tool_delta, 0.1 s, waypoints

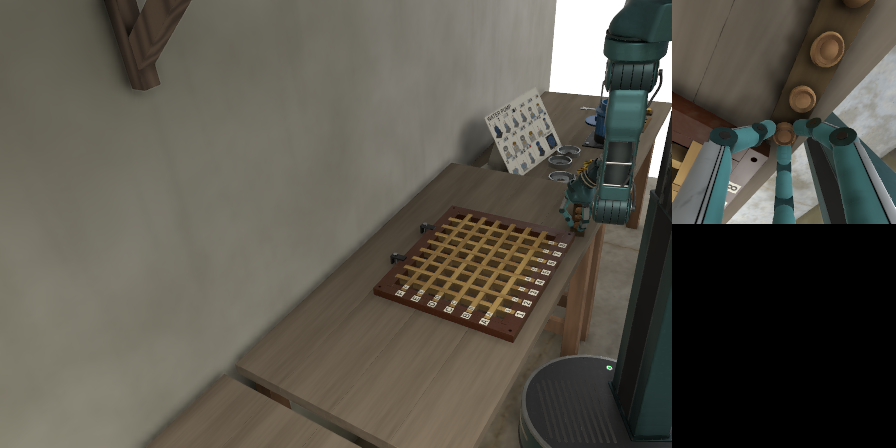R 670 1036 1537, 0 100 0, 86 0 -51, 24, tips 0 -20 153, 19 11 153, -17 10 153. Base. Camera 1072, -6 52 85, 99 12 0

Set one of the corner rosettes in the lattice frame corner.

R500500500500500500483t500512494i484491492m516491491 B500500500
